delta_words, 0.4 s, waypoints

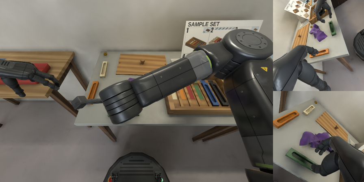R -52 372 209, 0 100 0, -6 0 100, 35, tips 15 22 125, 24 72 126, 6 71 126, -10 40 66, -21 39 60. L -376 312 237, 0 100 0, -94 0 -35, 96, tips 15 12 123, 23 -106 124, 6 -106 125, -10 -40 66, -21 -38 60. Base. Head 0 43. Camera 466, 0 80 60, 100 0 0

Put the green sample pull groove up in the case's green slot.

R left 9 down 32 near 2 tipaway 0 open 1t500500500i500500500m501501500r500500500l500500500 L right 1 up 1 tipaway 0t500500500i499500500m500500500r500500500l500500500 B500500500 E499500
